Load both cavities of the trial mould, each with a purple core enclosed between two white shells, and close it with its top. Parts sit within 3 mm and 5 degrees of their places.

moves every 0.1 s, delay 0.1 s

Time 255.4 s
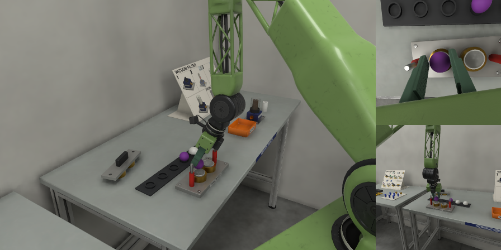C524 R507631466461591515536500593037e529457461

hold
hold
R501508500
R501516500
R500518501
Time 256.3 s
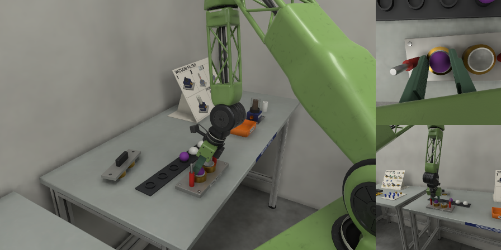C524 R507639466461591515535500594037e527466467

R500501500
hold
hold
R500500500500500500506
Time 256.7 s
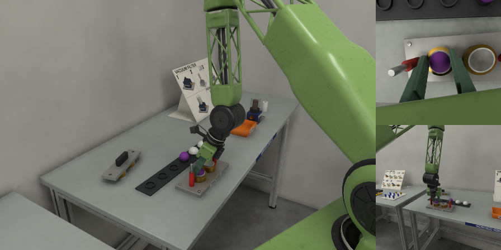C524 R507639466461591515536500593037e527467468

hold
hold
hold
hold
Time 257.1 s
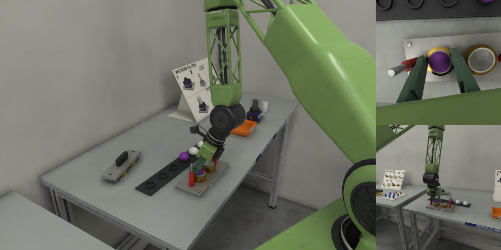C524 R507639466461591515536500593043e527467468

hold
R500492500
R499484503500501500500
R495481515500504500500
R489484529500508500500
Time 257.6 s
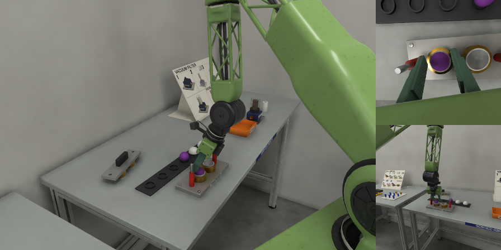C524 R507634467461591515537500593043e528463465

R487491536500512500500
R488497535501515500506
R489501534501517500500
R489502534500517500500
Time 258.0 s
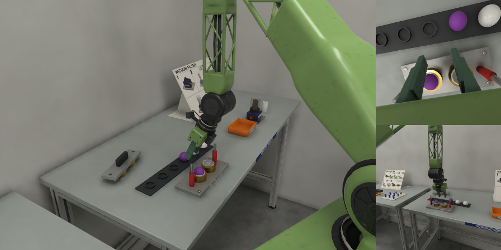C524 R501631481465591523554500584048e527458461

R489504535500516500500
R488506535501515500500
R489508527501509500500
R493508517
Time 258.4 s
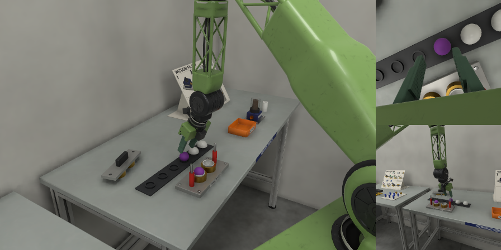C524 R496633496471591530571500570049e523461462

R497505508
R499502502
hold
hold
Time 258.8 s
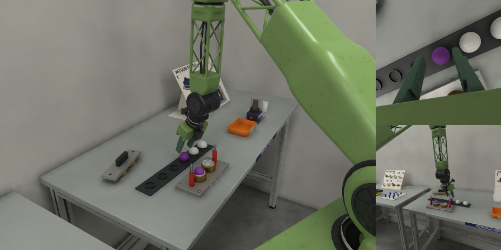C524 R495635499471591531572500570049e522464463

R499508502
R498515503
R497517504
R497514503
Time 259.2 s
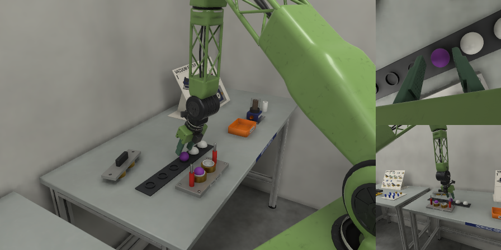C524 R495640500471591530572500570049e521467465

R498508502
R499505501
R500502500
hold
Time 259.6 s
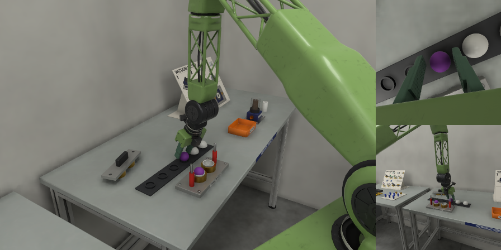C524 R494643501471591531572500570049e519471468

R500500500500501500487
hold
hold
hold
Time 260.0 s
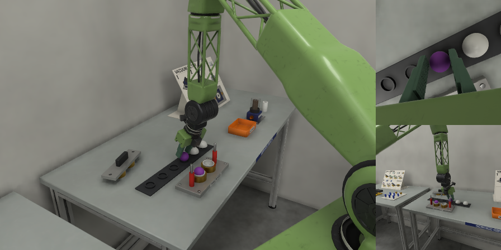C524 R494643501471591531572500569037e519471467

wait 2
R500492500
R502484499
R511477491500499501500
R522476482500497500500
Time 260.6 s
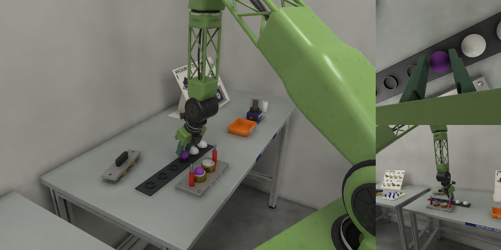C524 R494640501471591531572500569037e520468466

R530479476500496500500
R533485473500495500500
R535492472500495500500
R533495473499496500500
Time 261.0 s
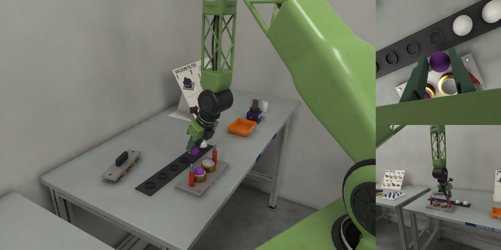C524 R506631491469590530569500573037e530459463

R524500480499498500500
R514504488
R506505494
hold
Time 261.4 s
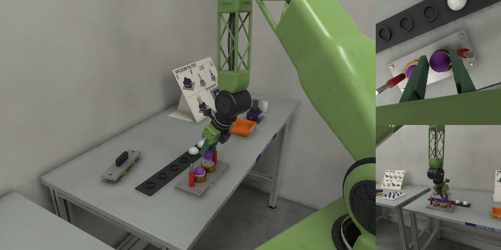C524 R516630482468590528566500575037e537457465

hold
hold
R500508501
R500516501
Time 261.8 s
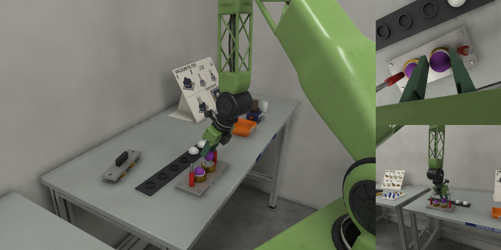C524 R517631482468590528566500575037e537458465

R500518501
R500514500
R500509499
R500505500
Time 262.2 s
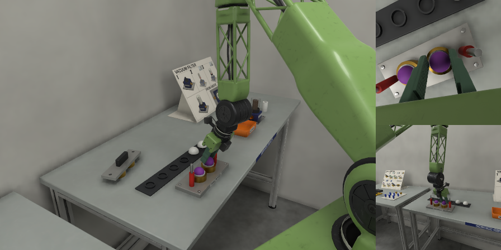C524 R517638482468591528566500575037e535465470

R500502500
hold
hold
hold
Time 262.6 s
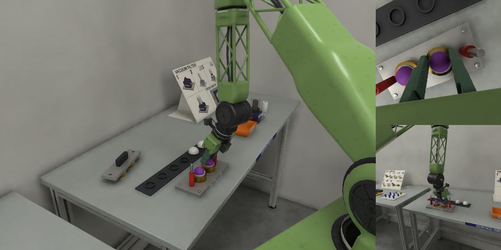C524 R517639482468591528566500575037e535466471

R500500500500499500506
hold
hold
hold
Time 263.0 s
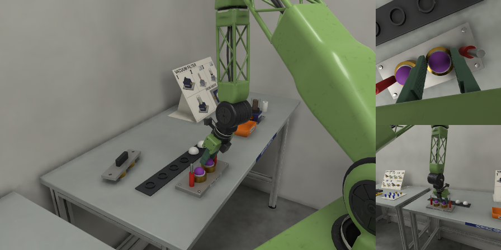C524 R517639482468591528565500576043e535466471

hold
hold
R500490500
R497481502500501500500
R484480510500504500500
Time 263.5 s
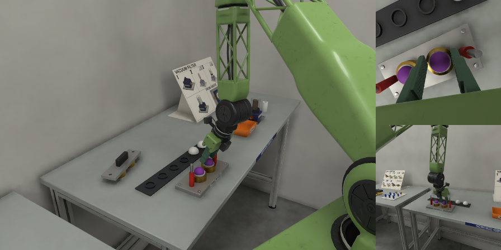C524 R517636482468591528565500576043e536465470

R471486523500506500500
R472496536500509500500
R482503547501512500510
R491510552501513500500
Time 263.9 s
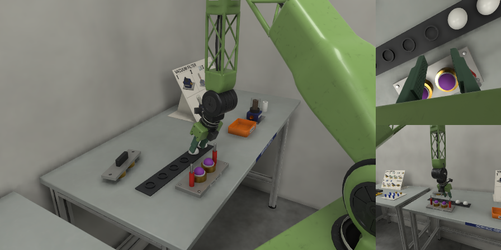C524 R507632494471590531573500568043e530459463

R497512549501511500500
R500512536501507501500
R500511523
R499508510
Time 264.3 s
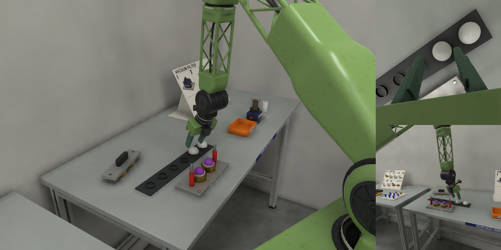C524 R505637512475590535582500557053e530465468

hold
hold
hold
hold
R499507502
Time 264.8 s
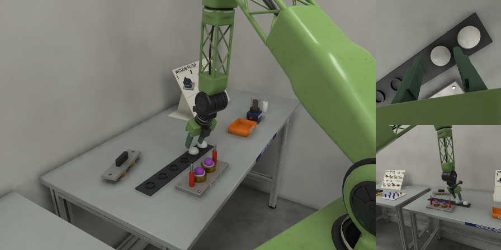C524 R505638514475590536582500558053e530468470

R498515504
R497517504
R498513503
R499508502
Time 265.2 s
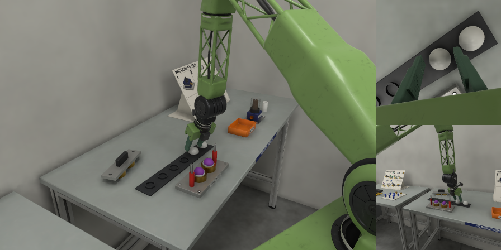C524 R504644515475590536582500558053e528473473

R499505501
hold
R500500500
R500501500499500499487
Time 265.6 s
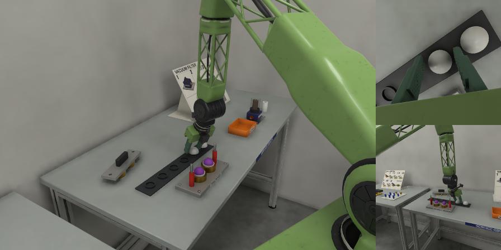C524 R504645515475590536582500558053e528475474

hold
R500500500500500500500
hold
hold
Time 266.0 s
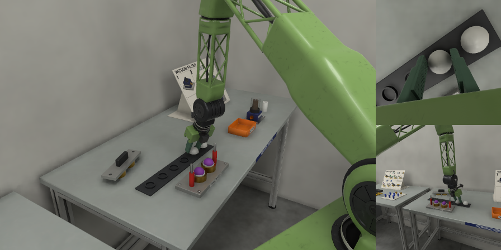C524 R504645515475590535582500558042e528475474

hold
R500490500
R499480498500499500500
R493471489500496500500
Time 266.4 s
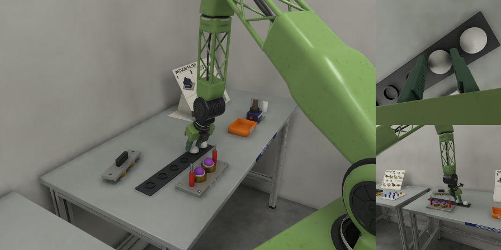C524 R504641515475590535581500558042e529471472

R487469478500492500500
R482476465500487500500
R482487457500484500500
R488495454500482500500
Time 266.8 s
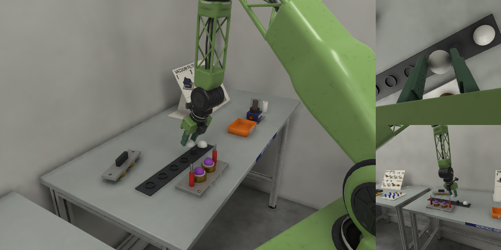C524 R498631504470590532572500569042e527462464

R499496453500481500500
R511495453499482500500
R516495453499482500500
R520497453499483501500
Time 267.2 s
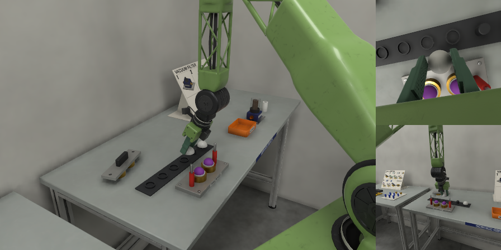C524 R499629484463590523551499586042e526458460

R522500455499486501500
R517504467499491500500
R510506480
R505505490
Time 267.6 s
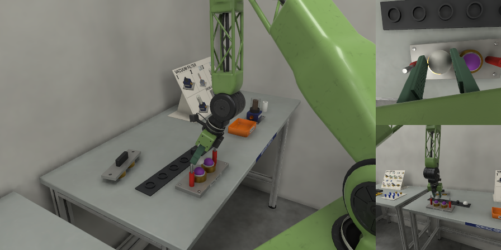C524 R507630466460590515536500593042e530457462

hold
hold
hold
R500510500500500499495
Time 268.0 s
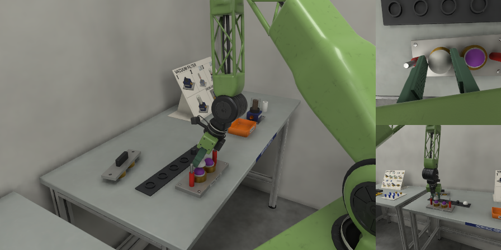C524 R507630466460590515536500593042e530458462

R500518500501500497500
R500520500
R500515499
R500509500
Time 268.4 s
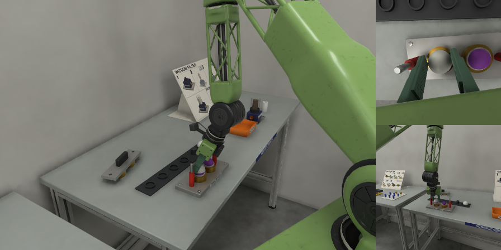C524 R507637465462591516536499593042e527464465

R499505500
R500502500
hold
hold
R500501500500500500515
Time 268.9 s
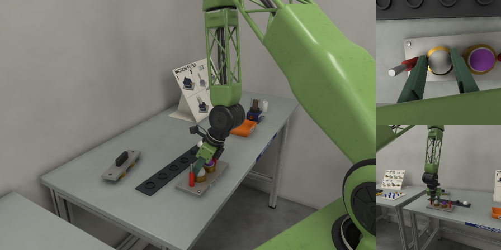C524 R507639466462591516536499593042e526466467

R500501500500500500507
hold
hold
hold
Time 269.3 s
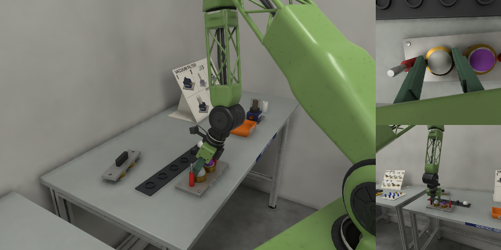C524 R507639466462591516536499593049e526467467

hold
R500490500
R501479504
R503475520500503500500
R505479538500507501500
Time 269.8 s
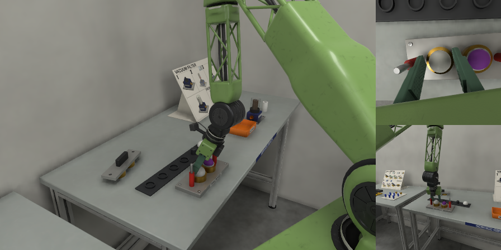C524 R507633467462591516536499593049e530459463

R506489550500510501500
R507498554500512501504
R507505556500513501500
R507507557501514501500
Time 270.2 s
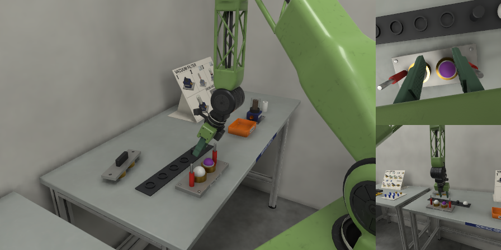C524 R510629485463591521548499588049e536457464

R507508556501514501500
R507508556501514501500
R507509555501512501500
R506511551501510501500
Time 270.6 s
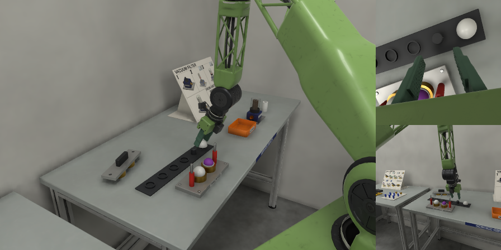C524 R513633510467590528565500576053e541462470

R504512538501506500500
R501511524
R499505511501501500500
R500502503
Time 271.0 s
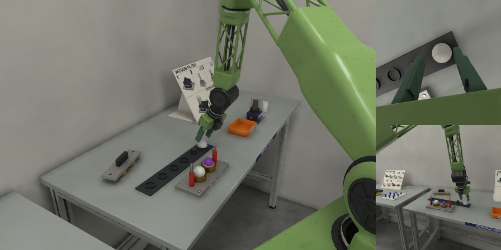C524 R515638527469590532572500570053e543470476

hold
hold
R498508502
R497515503
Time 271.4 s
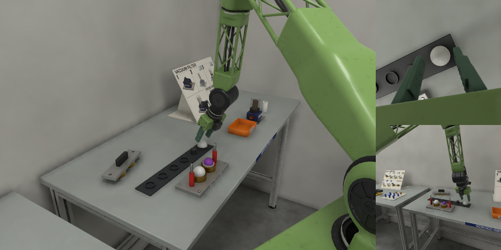C524 R515638527469590532572500569053e543470476

R497517504
R497513503
R498509501
R499506501
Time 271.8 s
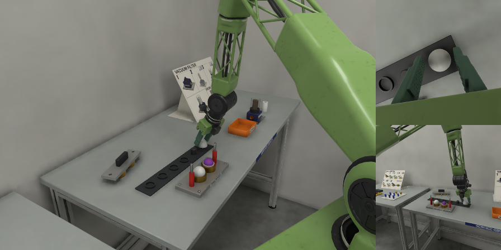C524 R514644529469590532572500569053e542476480

hold
hold
R499500500500500500488
hold
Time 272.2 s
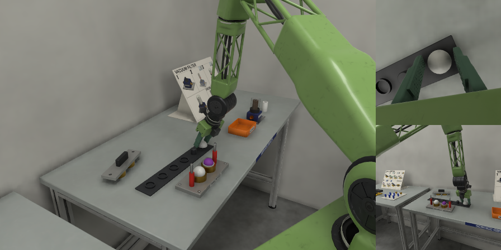C524 R513646529469590532572500569053e541477480

hold
hold
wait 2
R500491500
R500481498
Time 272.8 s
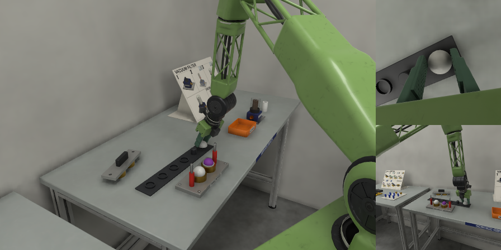C524 R513646529469590532572500569042e541477480

R497472487
R493471475499499500500
R488476463500498500500
R487485455500497500500
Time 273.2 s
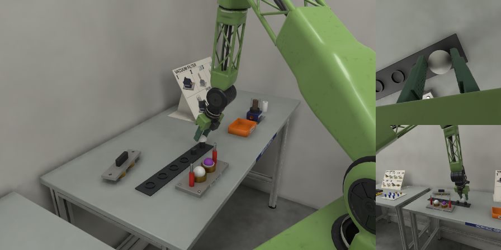C524 R512635524469590532572500570042e541467474

R486492451499497500500
R488493450499497500500
R495495449500497500500
R503496451500497500500
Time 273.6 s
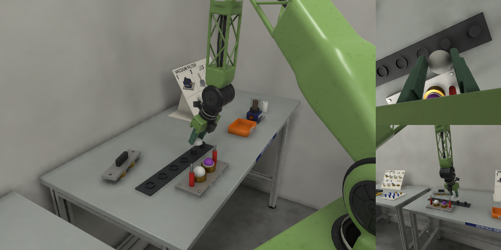C524 R506630503468590530569500572042e534459465

R517497458500497500500
R528499467499497500500
R527504480
R517508490
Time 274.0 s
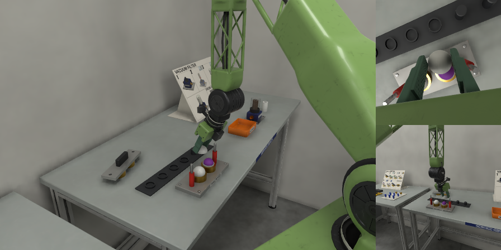C524 R512629485467590529566500575042e535456463

R507507495
hold
hold
hold
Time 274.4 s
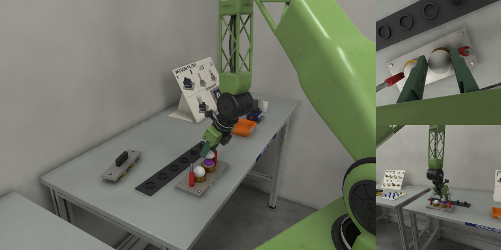C524 R517631482467590529565500576042e537458466

R500509501
R500517500
R500519501
R500515500
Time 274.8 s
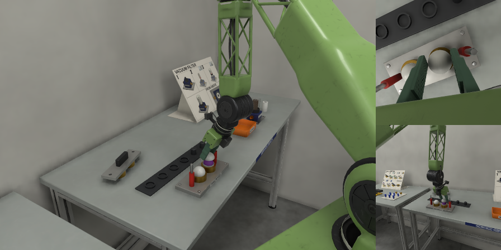C524 R517634482467590529565500576042e536462468

R500509500
R500505500
hold
R500501500
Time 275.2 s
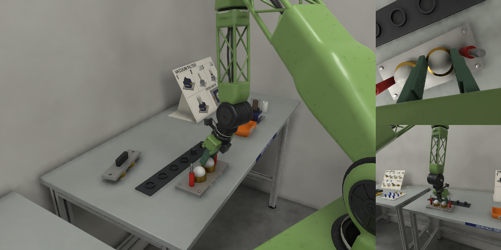C524 R517639482467590529565500576042e535467471

hold
hold
R500501500500500500506
hold
hold
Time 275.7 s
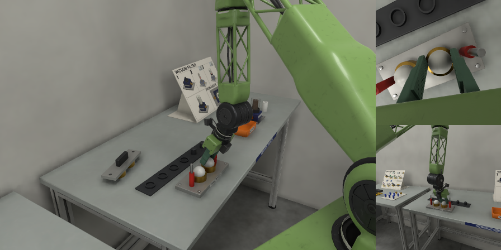C524 R517639482467590529565500576043e535467471

hold
hold
hold
R499489500
R494480500
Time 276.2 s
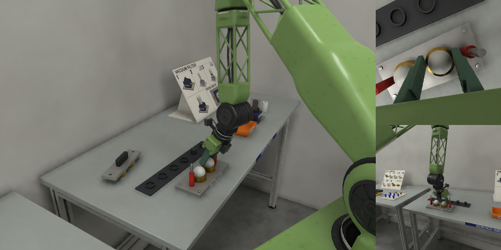C524 R517639482467590529565500576048e535467471

R477478500501498500500
R457482502500495500500
R447488501500493500500
R445491501500491500536
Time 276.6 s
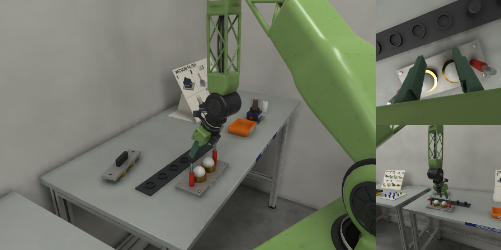C524 R504630483465590527562500579048e530459463

R444495501500490500500
R443496501500489500500
R444496500500489500500
R444497501500489500500
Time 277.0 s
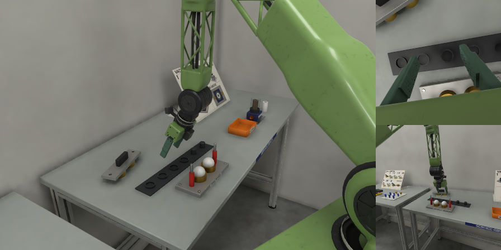C524 R480628483462590522549500587082e515457454

R444497501500489500500
R444497501500490500500
R445498501500491501500
R448500501500493501500
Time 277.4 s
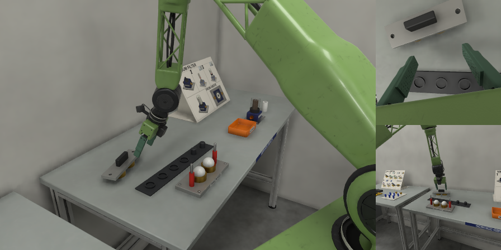C524 R455627483459590515535500594084e503459447

R461503501500496500500
R475506501500498500500
R488504502
R496501501
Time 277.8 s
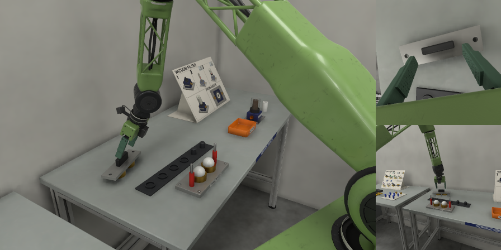C524 R440629484459590513529500596084e494463444

hold
hold
R496511501
R492520501
